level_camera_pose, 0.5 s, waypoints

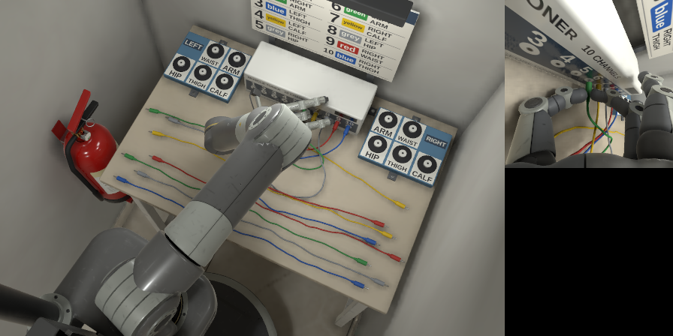R 97 1422 709, 77 46 43, 60 -75 -27, 4, tips 0 -15 158, 30 94 176, 0 12 161, -30 99 175. Base. Camera 1470, -3 93 36, 100 3 0
R524855427577546543560425473004t500500500i500500500m500500500r500500500 B500500500

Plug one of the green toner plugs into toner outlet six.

R524855427577546543560425473014t500494500m500505500r500501500
